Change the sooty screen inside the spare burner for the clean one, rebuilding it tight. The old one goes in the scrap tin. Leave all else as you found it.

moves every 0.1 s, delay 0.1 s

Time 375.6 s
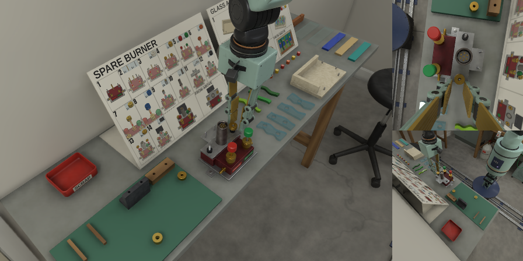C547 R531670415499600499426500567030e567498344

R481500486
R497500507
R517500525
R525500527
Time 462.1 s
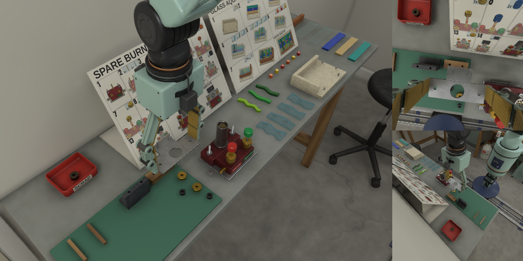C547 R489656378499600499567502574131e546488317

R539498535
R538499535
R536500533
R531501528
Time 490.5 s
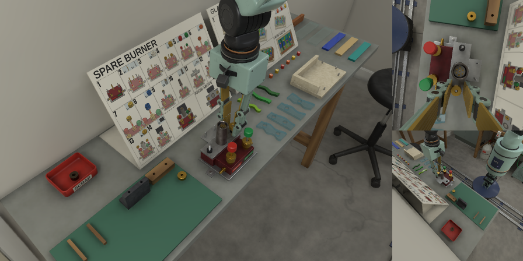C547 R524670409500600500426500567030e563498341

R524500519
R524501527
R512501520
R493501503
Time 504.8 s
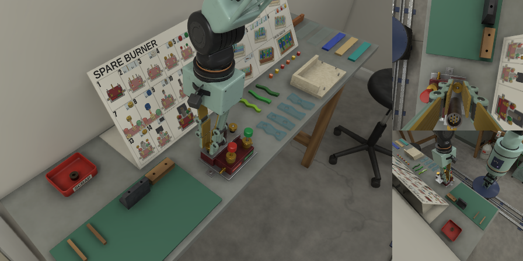C547 R510669393500600500426500567023e554494331

hold
R497500496
R492501487
R497501491
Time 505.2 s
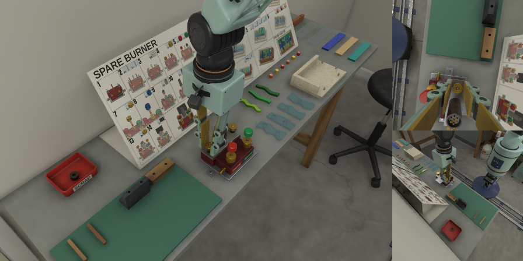C547 R510670392500600500426500567029e553494331

R515501512
R523500526
R513500521
R493500502
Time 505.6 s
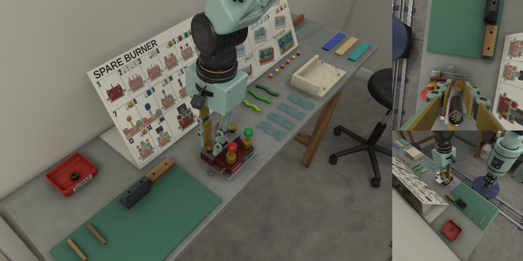C547 R513670395500600500426500567029e555494332

R477500481
R476500473
R488500481
R507499498
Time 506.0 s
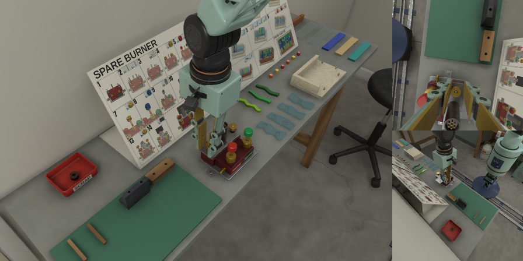C547 R507670390500600500426500567029e551495330

R524499519
R525500528
R513501521
R494500502
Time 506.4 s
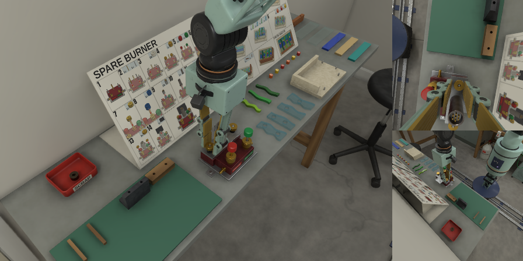C547 R513670395500600500426500567029e555494332

R476500481
R475500473
R488500481
R508500498
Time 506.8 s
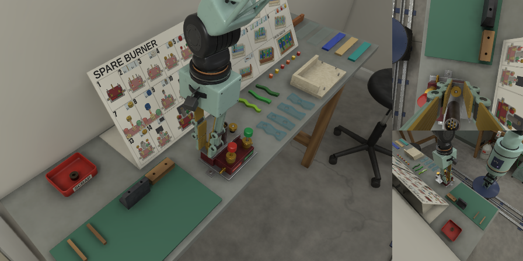C547 R507670390500600500426500567030e551495330

R524499519
R524500527
R512500520
R493500502
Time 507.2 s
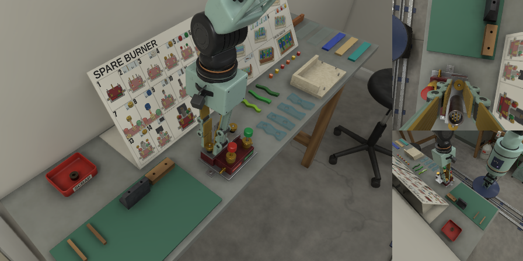C547 R513670395500600500426500567029e555494332

R477500482
R476500473
R488500480
R507500498
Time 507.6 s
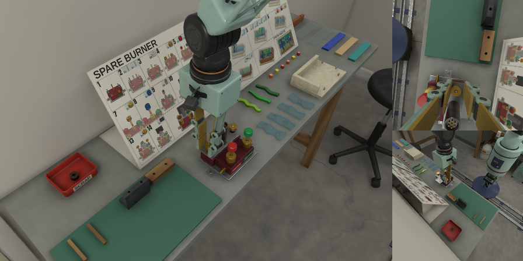C547 R507670390500600500426500567029e551495330

R523500519
R525500527
R513500521
R493500502
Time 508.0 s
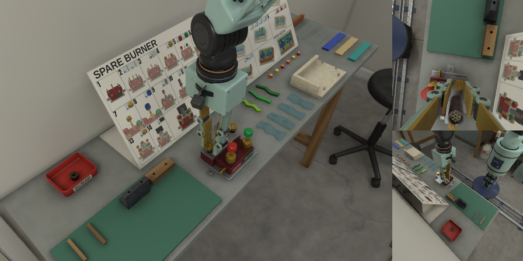C547 R513670395500600500426500567029e555494332

R476500481
R476500473
R488500481
R507500498
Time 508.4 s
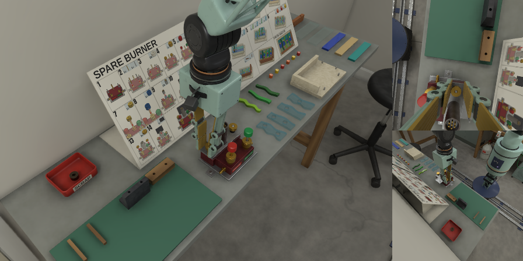C547 R507670390500600500426500567029e551494330

R523500519
R525500527
R512500520
R493500502
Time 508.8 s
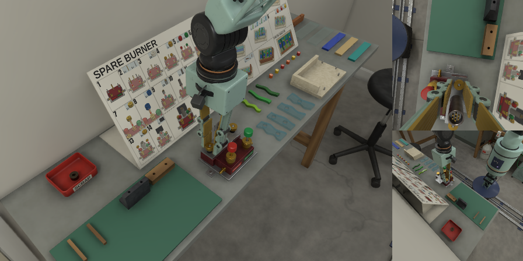C547 R513670395500600500426500567029e555494332

R476500481
R475500473
R488500480
R507500498
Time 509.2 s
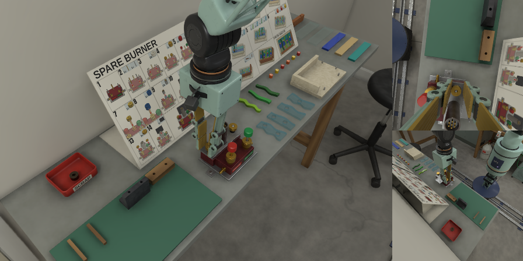C547 R507670390500600500426500567029e551495330

R523499519
R525500527
R513500520
R493500502
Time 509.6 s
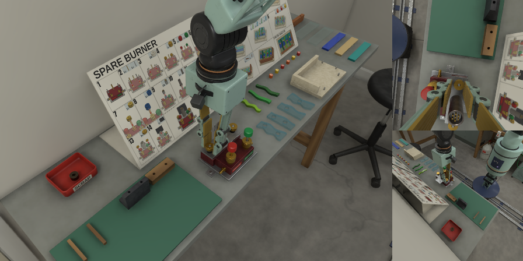C547 R513670395500600500426500567029e555495332

R476500482
R475500473
R488500480
R507500498
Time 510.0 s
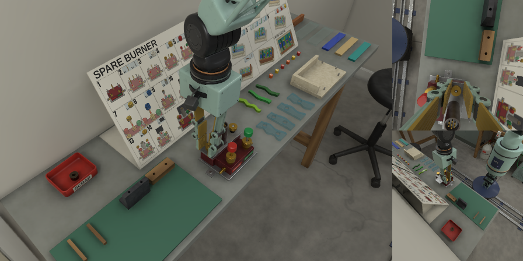C547 R507670390500600500426500567029e551495330

R524500519
R525500527
R513500520
R493500502
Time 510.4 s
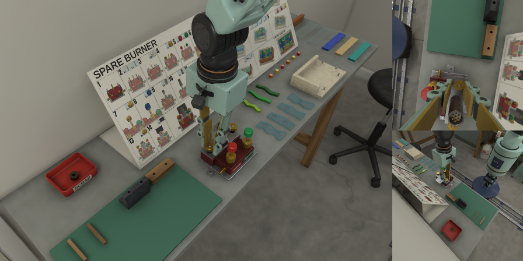C547 R513670395499600500426499567029e555494332

R476500481
R475500473
R488500481
R507500498
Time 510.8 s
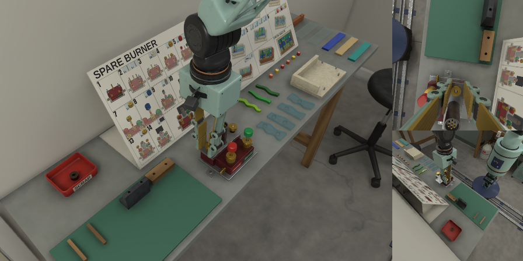C547 R507670390500600500426500567030e551494330

R523500519
R522499523
R505498507
R491498493500492499500
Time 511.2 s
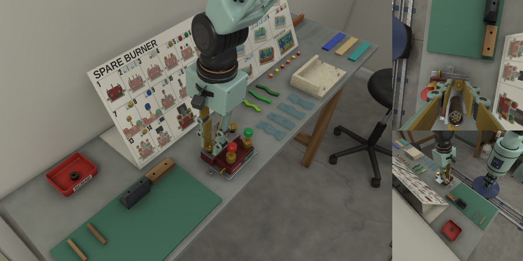C547 R512670394499600500426499567030e555494332

R492500493501476499500
R498500499500464499500
R499500500500461500500
R500500500500460500500
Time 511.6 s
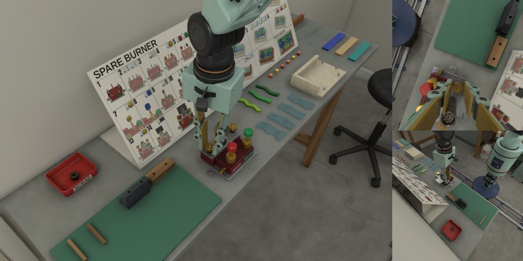C547 R510669393500600500409500541029e553494331

R501500500500471500500
R500500500500487500500
hold
R500499500500500500471
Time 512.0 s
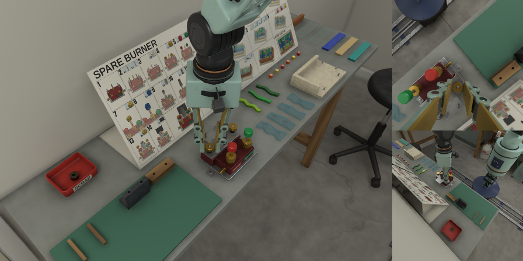C547 R510670393500600500400500500029e553494331

R500500500
hold
hold
hold
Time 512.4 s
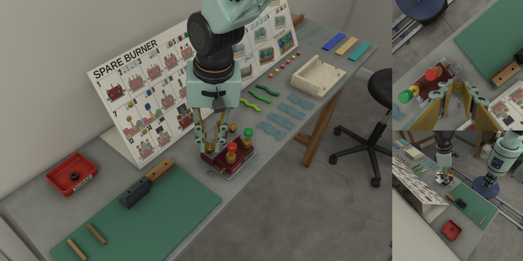C547 R510669392500600500400500499025e553494331

hold
hold
hold
R500501500500518500500
R500501500500535500500
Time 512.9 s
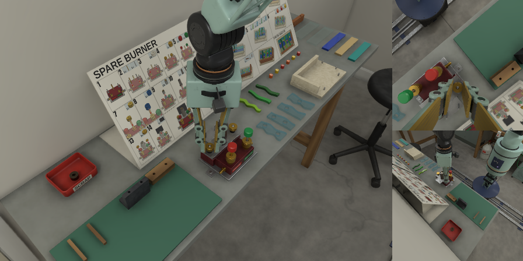C547 R510669392500600500400500502024e553494331

R500501500500541500500
R500501500500541500500
R500501500500542500500
R500502500500542500500
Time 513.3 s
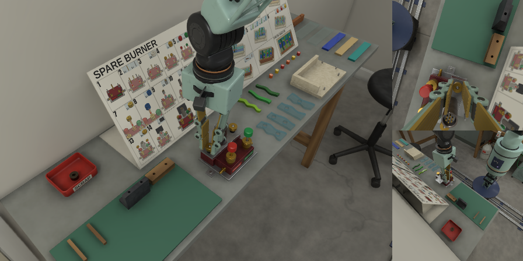C547 R510670392500600500420500559023e553494331

R500502500500542500500
R500502500500542500500
R500502500500541500500
R500502500500527500500
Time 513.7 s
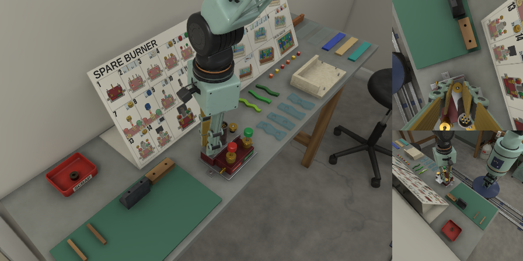C547 R510670393500600500470500595024e553494331

R500501500500511500500
hold
hold
R500501500500501500511
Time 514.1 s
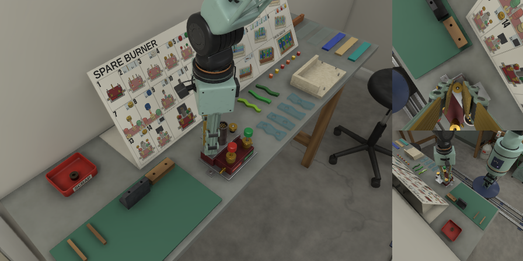C547 R510670393500600500486500599023e553495331

hold
hold
hold
R500499500
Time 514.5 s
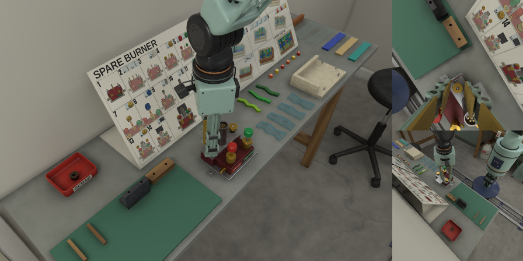C547 R510670393500600500486500599035e553495331

R499490499
R497479497500500500540
R489475492500500500540
R480481487500500500540
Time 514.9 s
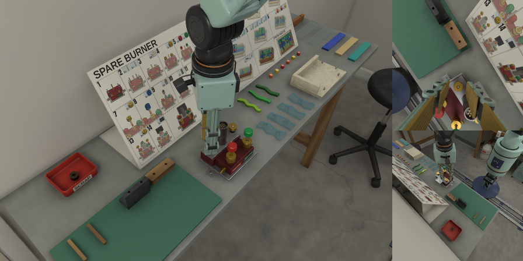C547 R509664392500600500486500599050e554492329

R474488483500505500537
R471493481499512500500
R470498481499516500500
R470501481499516500500
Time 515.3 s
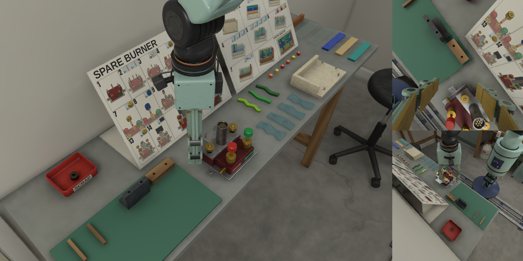C547 R497659384500600500498500600094e550489322

R471502480500516501500
R471503481500516501500
R471504480499516501500
R471505481499516501500
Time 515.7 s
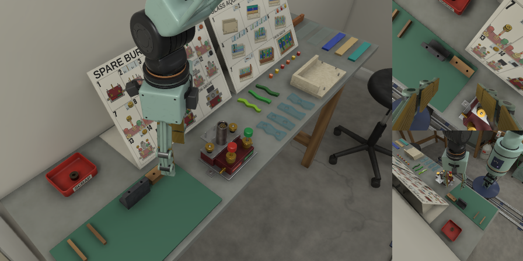C547 R485660376501600501523499597094e543491317

R471506481500516501500
R471506481500516501500
R472508481500516501500
R472509481499516501500
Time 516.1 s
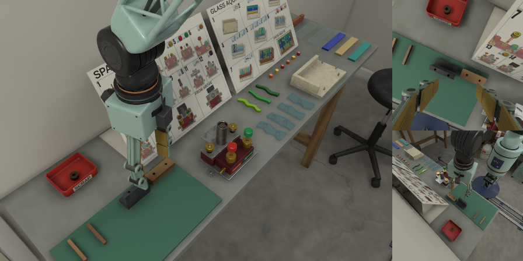C547 R472663367501600501547499589094e535493313

R475508484499516501500
R481507488500515501500
R490505492500510501500
hold
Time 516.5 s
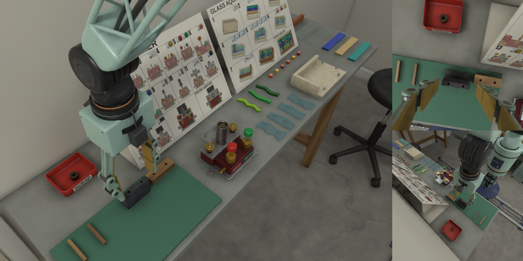C547 R463666361501600501566499575094e527497310

hold
hold
R500507501
R500513501
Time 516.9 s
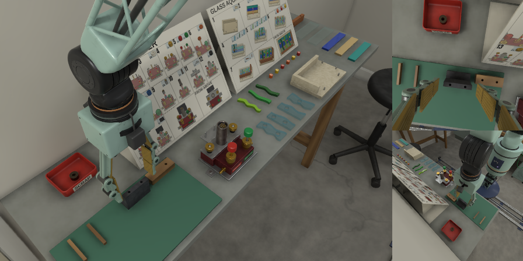C547 R463667360500600500567499575094e527497310

R500516500
R500514500
R500511500
R500509500
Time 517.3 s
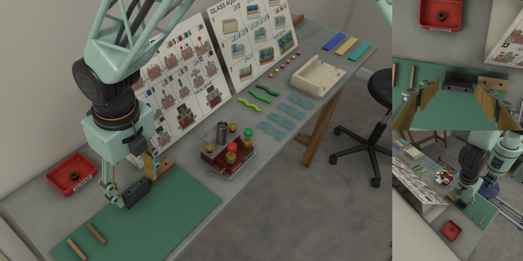C547 R462673361501600500567500575094e525501312

hold
R500501500
hold
R500500500500500500460
R500500500500500500460
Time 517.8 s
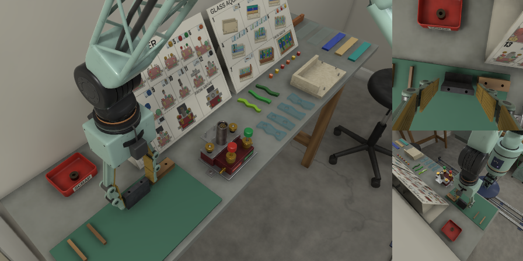C547 R463675361500600500567500575094e524502312

R500500500500500500460
R500500500500500500460
R500500500500500500460
R500500500500500500490
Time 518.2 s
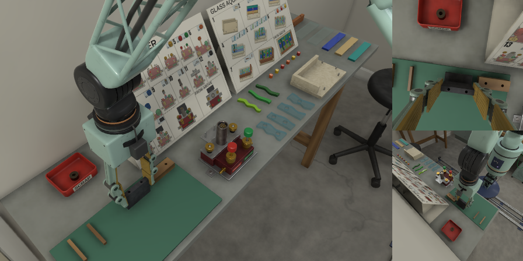C547 R463675361500600500567500575075e524502312

R500500500500500500490
R500500500500500500490
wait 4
R502491502
R505481505
R513472512
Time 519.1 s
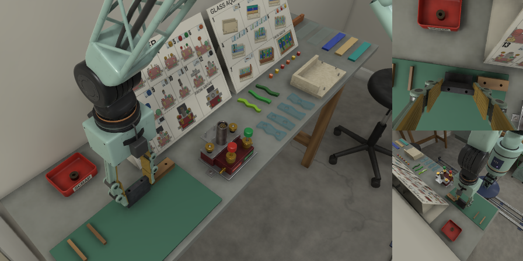C547 R463673361500600500567500575075e524501312

R520471521
R529474529
R534480535
R537486538
